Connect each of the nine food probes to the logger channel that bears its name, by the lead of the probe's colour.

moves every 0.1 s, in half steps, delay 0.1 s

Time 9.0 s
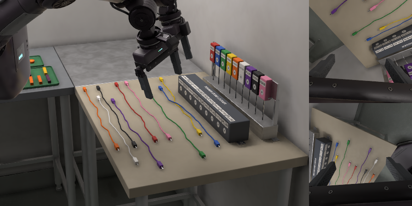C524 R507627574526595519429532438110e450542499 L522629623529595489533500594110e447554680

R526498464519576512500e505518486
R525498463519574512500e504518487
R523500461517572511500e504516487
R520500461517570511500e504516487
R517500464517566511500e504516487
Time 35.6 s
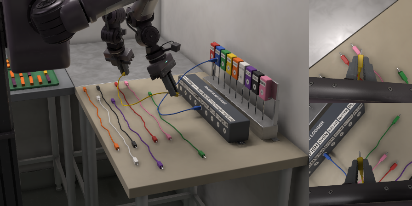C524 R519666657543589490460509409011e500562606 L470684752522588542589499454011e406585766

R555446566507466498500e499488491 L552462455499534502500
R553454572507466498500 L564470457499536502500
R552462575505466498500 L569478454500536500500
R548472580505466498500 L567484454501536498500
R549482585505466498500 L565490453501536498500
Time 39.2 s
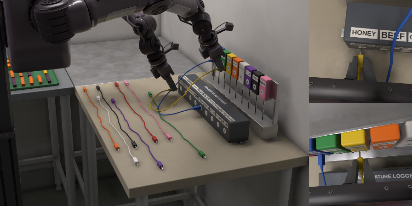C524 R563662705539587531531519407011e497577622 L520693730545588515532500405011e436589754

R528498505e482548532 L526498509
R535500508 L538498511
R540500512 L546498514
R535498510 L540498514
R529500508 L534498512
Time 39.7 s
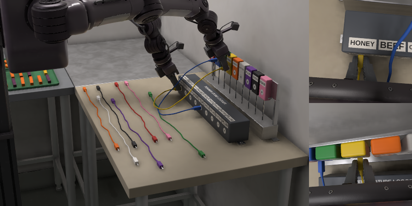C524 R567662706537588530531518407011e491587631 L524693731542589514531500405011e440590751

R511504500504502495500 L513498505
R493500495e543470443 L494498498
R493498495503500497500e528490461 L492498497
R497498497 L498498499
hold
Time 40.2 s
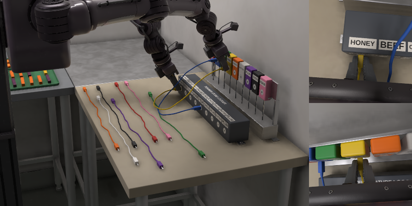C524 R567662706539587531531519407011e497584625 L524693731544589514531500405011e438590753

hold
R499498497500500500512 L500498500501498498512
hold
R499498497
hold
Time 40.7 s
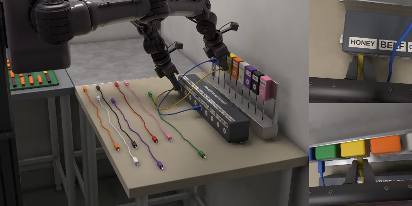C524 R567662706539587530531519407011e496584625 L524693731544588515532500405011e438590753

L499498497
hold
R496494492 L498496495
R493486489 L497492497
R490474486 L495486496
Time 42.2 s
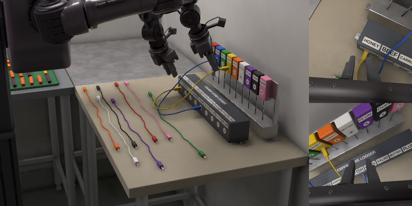C524 R554652677545588511495515401023e505571599 L518678731536588530564500423023e440585752

R480522412495536502500e500488481 L472472496502466501500e524482481
R479524414495534502500e497480484 L465478496502466501500e527474478
R480526412495534502500e497484484 L461490497500466500500e524474479
R481524415495536502500e498486487 L461500497500464500500e521480476
R481528415495536502500e500492487 L463510496499464502500e524488473
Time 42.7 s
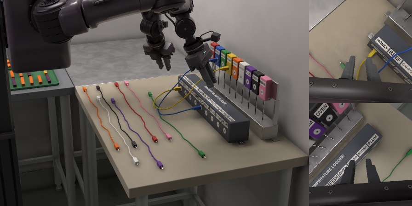C524 R548659651544589490459510409023e505568591 L510671730524588541587500451023e445579747

R478532416495536502500e502506484 L465518496499466502500e526492475
R477536420497534503500e505518480 L470522496500466500500e526496473
R478540423497534503500e506522483 L474526495500466500500e527502471
R478544424495536502500e503512497 L478530497500466500500e528504468
R478548431495536502500e504516501 L480534497500466500500e526506467
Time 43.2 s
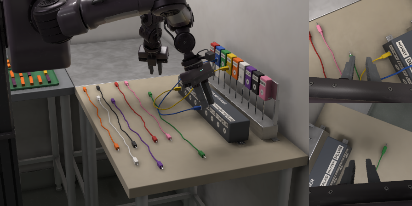C524 R543668629535590473431506428023e506569585 L501676729509588546598500482023e451577741

R479552438495534502500e506530500 L482534498500466500500e526510467
R479556444495534502500 L484532498500466500500e526514467
R482550455495534502500 L488526498500466500500e519518475
R483542469495532502500 L490520499500468500500
R487530483497524501500 L492514499500476500500
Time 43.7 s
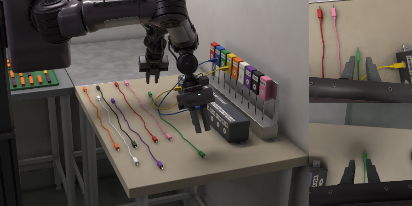C524 R538683612522589459411501455023e507576585 L497685729493588546599500515023e457579733

R491516490498514499500 L494508500500486500500
R493506495500506500500 L496502499500494500500
R496500499500502500500
L498498499
hold
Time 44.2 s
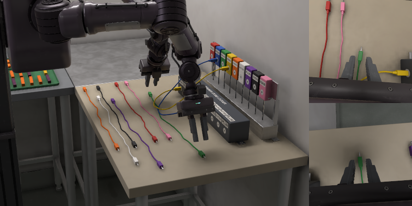C524 R536688610516588456406500467023e507581586 L496688729487588545596500528023e458582732

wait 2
R497498501 L496500501
R497498503
hold
L497498501
R498498499
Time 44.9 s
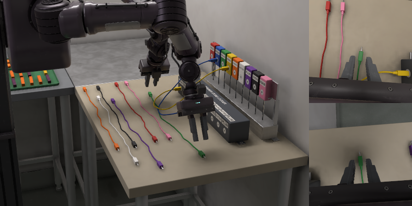C524 R536688610516588456406500467023e507581587 L496688729487588545596500527023e458582732

hold
R499504497 L497502503
R500512494500498500500 L495510507500502500500
R501522492500496500500 L496524511500504500500
R501534492500496500500 L495534513501504498500
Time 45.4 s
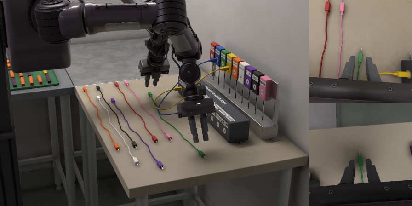C524 R537689610516588456406500466023e507582587 L496689730487588545596500527023e458583732

R501536496500496500500 L495538509500506500500
R499532497500496500500 L496532505500506500500
R499522497 L497522501
R499514497 L498514499
R498506499 L498508499
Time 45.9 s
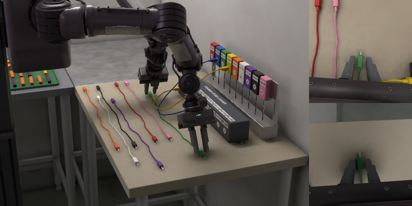C524 R537698608517588456407499463023e507587588 L496698732489588546597500523023e458588732

hold
hold
R497498501500498500477 L498498499500500500477
hold
R498498499
hold
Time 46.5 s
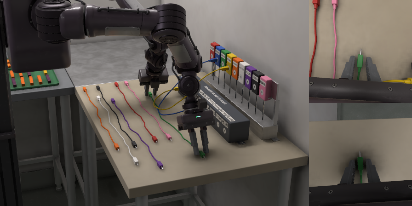C524 R537699609517588456407500462023e507588588 L496699732489588546597500523023e458589732

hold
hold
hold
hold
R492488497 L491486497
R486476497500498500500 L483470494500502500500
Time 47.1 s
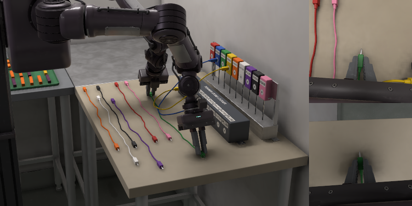C524 R537699608517588456407500462011e507588588 L495699732489588546597500523011e458589732

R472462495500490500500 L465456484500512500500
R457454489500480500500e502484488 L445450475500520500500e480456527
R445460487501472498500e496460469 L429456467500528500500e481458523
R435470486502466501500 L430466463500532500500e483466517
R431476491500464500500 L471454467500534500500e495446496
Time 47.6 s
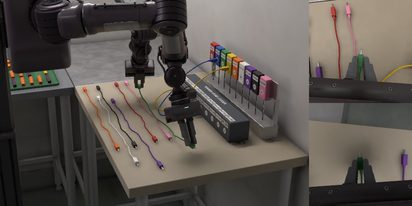C524 R527689606525588460415500447011e507580581 L483688726498588547600500505012e454579738

R437480504500464500500 L519434475499534502500e500434483
R469472529500464500500 L553428482499534502500
R500466553499466502500 L569432490500536500500
R522464565499466502500 L577438497500536500500
R529466567500464500500 L579440498500534500500
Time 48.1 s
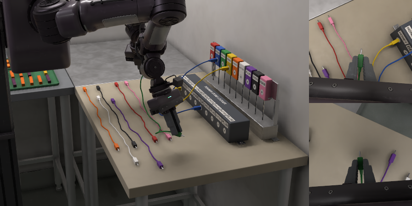C524 R518682614536589471438500421011e506573580 L493671720513588545596500471011e451565737

R534472567501464498500 L580442494500534500500
R534478567501464498500 L582444490501536498500
R533484569500464500500 L584450491501536498500
R532492573500464500500 L586454490500534500500
R527502575502464501500e499502534 L589464487498534499500
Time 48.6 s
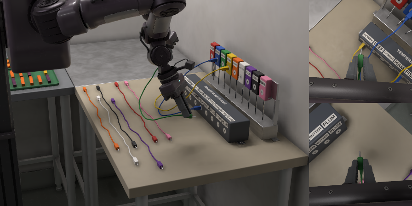C524 R527676631544588483466499406011e506568586 L513657719526588539583500444011e450557735

R523512574503464499500e502514526 L593476482499536497500
R523524567501464498500e507536515 L593492482501536498500e528524476
R523536561500464500500e506542513 L591506481500536500500e533542480
R523544548502464501500e506546502 L584522489500536500500e530552487
R522546535502464501500e506544489 L571532497501534498500e525550488
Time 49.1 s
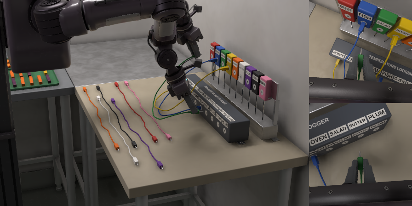C524 R535682652547588501503499400011e506574592 L542653714538589526557500418011e455561729

R517542523501464498500e505540480 L552534501501534498500e517546495
R511532512501466498500e504534476 L537530502501532498500e509544503
R504522506502476501500e504522482 L520522503499524497500
R501514503502486501500e501512492 L510514501498514499500
Re503508499 L502506501
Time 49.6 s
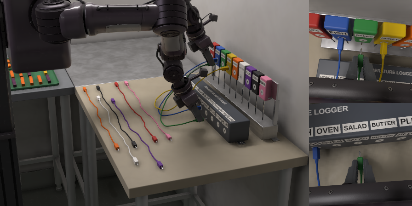C524 R540692657544588515531500405011e507583588 L555661715545588515533500406011e458571729

hold
hold
hold
hold
hold
R505498504 L504498501
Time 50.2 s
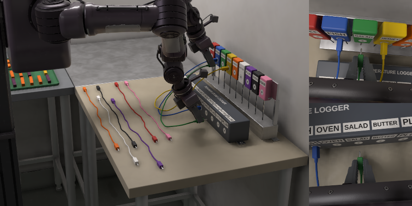C524 R540693657544588515532500405011e507584587 L555662715544588515532500405011e458572729

R511498506 L510498501
R513500505 L512500502
R515500505 L513498505
R513498505 L513498505
R513496505 L513498505
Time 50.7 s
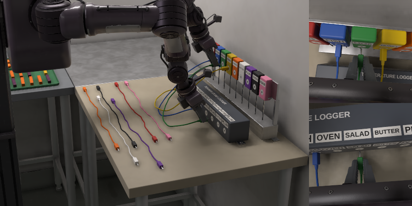C524 R543693659544588515532501405011e507584588 L559662716544588515532500405011e460573727

R519498507 L517498506
R526498509 L526498509
R540498514 L536498513
R547498517 L542498515501500496500
R545498516 L542498515
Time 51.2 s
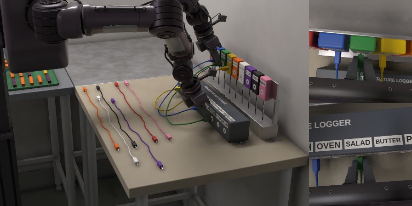C524 R547693660542589514532500405011e507585591 L562662717542590514532500405011e463576721

R534498512 L530500511
R513498505 L511500506
R494498498 L494500500
R492498499 L494498500
R498498499 L498498499
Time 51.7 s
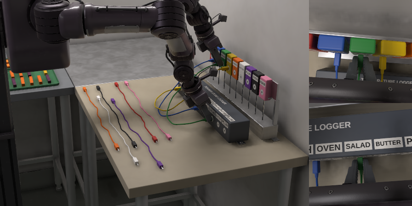C524 R547693660543589515532500405011e507585590 L562662717544589514532500405011e463576722

hold
hold
R496498499500500500500 L496498499500500500500 B500500500
hold
hold
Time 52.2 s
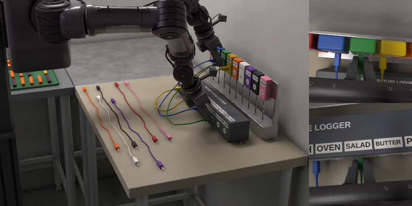C524 R547693660544589515532500405011e508585590 L562662717543589514532500405011e463575723

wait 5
R496498499500500500512 L496498499500500500512
hold
hold
hold
hold
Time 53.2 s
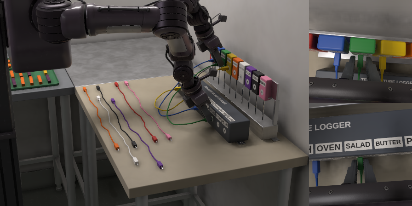C524 R547693660544589515532500405021e508585590 L562662717543589514532500405023e463575723

L496498501
R500496500 L496496501
R498490499 L494484500501500498500
R494482498501502498500 L487470502
R491470497501504498500 L468452506501496498500
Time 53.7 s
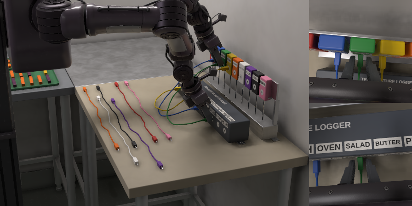C524 R547692660544589515532500405023e508585589 L562661717544589515532500405023e462574724

R487458495499510497500 L446442515500488500500
R484454492498522499500 L429454528500478500500
R482452492500532500500 L418476541500468500500
R481454487500536500500 L414498546500464500500
R479456486500536500500 L414510546499462502500
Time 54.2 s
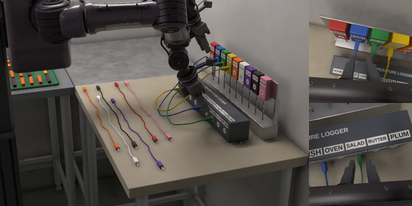C524 R544681658546588508516500401023e507580589 L547650723542588522546500411023e453565736

R476460483500536500500 L412518546499462502500e472500531
R471464479500538500500e496484528 L413520544500462500500
R462474476500538500500e494476536 L413522544500462500500
R456484474498538499500e490468541 L413524544500462500500
R454494475497536501500e487466542 L413526544501462503500
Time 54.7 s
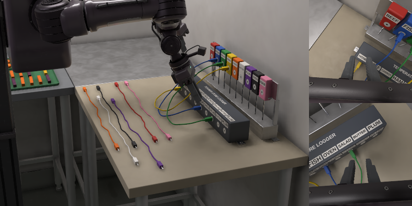C524 R537671653546588492481501402023e507575594 L524654736532588535575499434023e442565746

R454502475500538500500e487474544 L413528542501462503500
R454508473500538500500e486476540 L416530541500462500500
R454512473500538500500e485482543 L417532539500462500500
R455518476500538500500e485488543 L417534537499464502500
R457522477500536500500e486496540 L420538536500464500500
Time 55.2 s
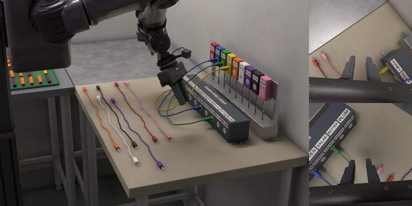C524 R524672647540588476448500415023e503567605 L500663748517588544594500465023e434569754

R461530478500536500500e488504534 L420546534502462501500
R464534481499538502500e490514535 L424552529502462501500
R472536484499538502500e498530525 L430556524500462500500
R476538485500536500500e503540516 L438560521500462500500
R479534486500536500500e502538511 L451554513500464500500
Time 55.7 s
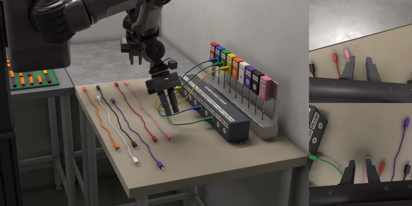C524 R514681642529588463421500438023e500569614 L479677757500588547600499500023e428575759

R484526490500534500500e500532511 L464544506500466500500
R489518494500524500500e499522510 L476530502500476500500
R493510495500514500500e497508509 L485516499500486500500
Re498502506 L492506497
hold
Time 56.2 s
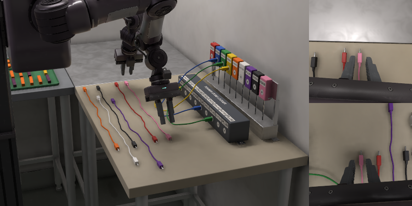C524 R511688640518588456408499461023e500576617 L470688760488588545596500527023e429582759

R499500497502500501500
hold
hold
hold
hold
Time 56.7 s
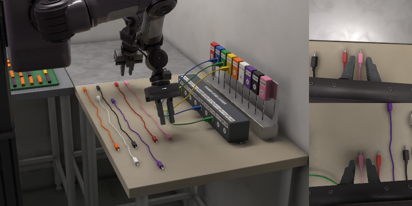C524 R511688640518588457408500462023e500576616 L470688760488588545596500527023e429582758

L499496497
L501496496
hold
R499500496
hold
hold
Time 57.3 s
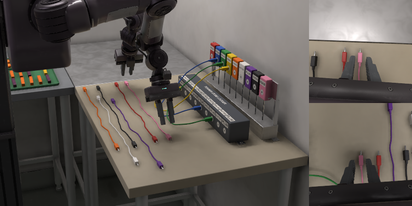C524 R511688640518588457408500462023e500576616 L471688760488588545596500527023e429581758

R498504495 L498504499500498500500
R499512491501502498500 L497512503
R502524488501504498500 L498524506502496501500
R504534489500504500500 L497534508502496501500
R501536490500504500500 L497536503500496500500
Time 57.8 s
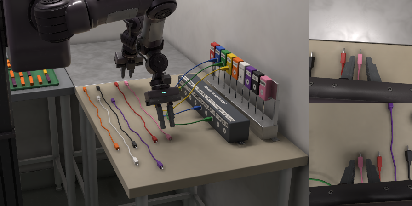C524 R511692638517588456407500463023e501578616 L470692761486588545596500529023e431583758

R498532493500504500500 L497530501500496500500
R499522497 L498520499
R499514497 L497512497
L497506497
hold
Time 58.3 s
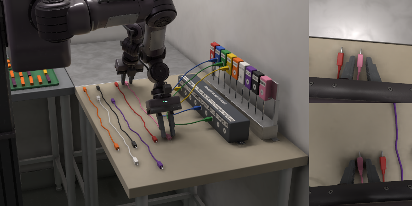C524 R512699638516588456406500465023e501584617 L470699762485588545595500531023e433588757

hold
R499500497500500500477 L499496497500500500477
hold
hold
R499498497 L499498497
hold
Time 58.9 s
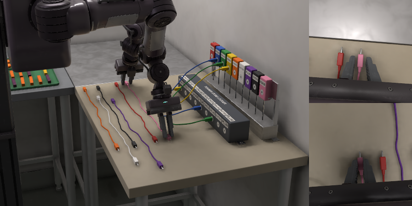C524 R512699638516588456406500465011e501585617 L470699762485588545595500531019e433588757

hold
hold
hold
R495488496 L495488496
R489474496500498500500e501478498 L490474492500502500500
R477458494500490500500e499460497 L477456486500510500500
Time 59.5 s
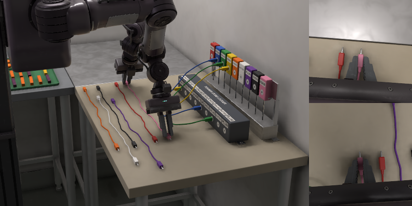C524 R511697637516588456406500465011e501584617 L470698761485588545595500531011e432587757

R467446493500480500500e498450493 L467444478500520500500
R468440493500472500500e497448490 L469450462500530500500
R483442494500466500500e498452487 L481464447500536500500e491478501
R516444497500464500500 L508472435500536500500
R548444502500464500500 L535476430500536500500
